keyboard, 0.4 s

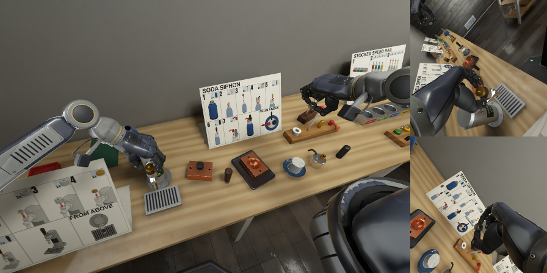R 321 349 428, 11 94 32, -54 -21 82, 9, tips 18 29 106, 18 62 108, 6 45 64, -10 42 58, -22 41 52. L -177 490 303, 0 100 0, -100 0 -3, 34, tips 15 -22 124, 24 -71 125, 6 -71 125, -10 -40 66, -21 -39 60. Base. Head -17 49. Camera 726, 0 75 66, 100 0 0

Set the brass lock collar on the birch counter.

R> d1 x3 L> d1 e38 x10 thumb 0 -7 -1 index 0 5 -1 middle 0 4 -1 ring 0 -1 -1 little 0 0 -1
